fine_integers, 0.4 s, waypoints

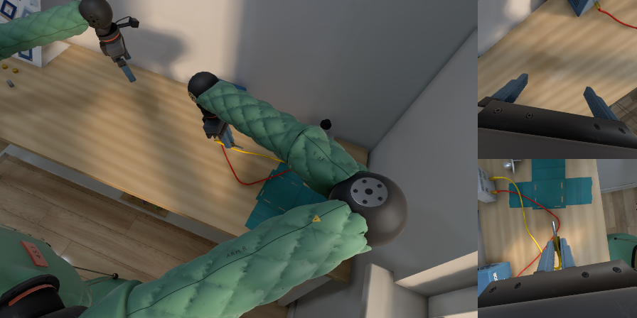R 702 -152 218, 11 -39 -91, -96 -28 0, 13. L 734 300 244, 20 -16 -97, -60 -80 0, 110. Base. Camera 211 -423 952, 51 24 -82, 56 -82 11
70212,-15247,21789,22787,-17049,4875,1254,73391,30025,24425,28801,-9524,3731,11000,0,0,0

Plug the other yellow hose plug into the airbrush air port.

70404,-15298,21910,23195,-16572,4959,0,73386,30046,24434,28808,-9502,3733,11000,-7,-2,-2
